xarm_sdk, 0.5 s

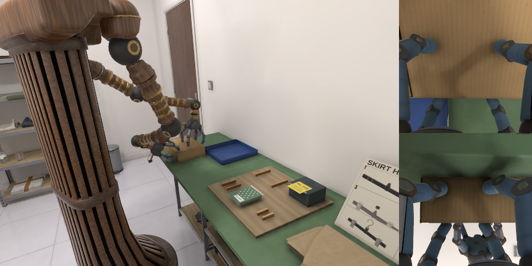R 552 90 61, 80 -31 -52, 60 52 61, 87, tips 0 -54 179, 54 -3 178, -2 53 178, -54 1 178. L 724 64 87, -19 6 -98, -38 91 13, 132, tips 0 75 179, 75 0 179, -3 -77 179, -78 -2 178. Base. Camera -478 -1097 710, 71 63 -32, 64 -76 -8
right.set_servo_cartesian([552.3, 89.6, 60.6, 130.3, 37.1, 95.8])
right.set_gripper_position(380)
right.move_thumb(0.0, -54.4, 178.8)
right.move_index(54.2, -3.2, 178.4)
right.move_middle(-1.6, 52.6, 178.4)
right.move_ring(-53.8, 0.7, 178.4)
left.set_servo_cartesian([723.6, 64.1, 87.4, 172.2, -8.5, -156.0])
left.set_gripper_position(575)
left.move_thumb(0.0, 74.5, 178.8)
left.move_index(75.3, 0.3, 178.6)
left.move_middle(-2.9, -77.2, 178.5)
left.move_ring(-78.1, -2.3, 178.4)
base.move(0.0, 0.0, 0.0)

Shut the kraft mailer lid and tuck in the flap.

right.set_servo_cartesian([545.9, 91.7, 66.8, 129.8, 37.5, 95.2])
right.set_gripper_position(376)
right.move_thumb(0.0, -53.6, 178.9)
right.move_index(53.3, 5.9, 179.5)
right.move_middle(3.7, 53.0, 179.4)
right.move_ring(-51.7, -2.3, 178.4)
left.set_servo_cartesian([721.6, 65.0, 82.5, 171.5, -8.6, -155.9])
left.set_gripper_position(500)
left.move_thumb(0.0, 74.0, 178.8)
left.move_index(75.3, 1.3, 179.6)
left.move_middle(5.2, -69.2, 179.2)
left.move_ring(-67.1, 5.8, 179.0)
base.move(-0.1, 0.0, 0.0)
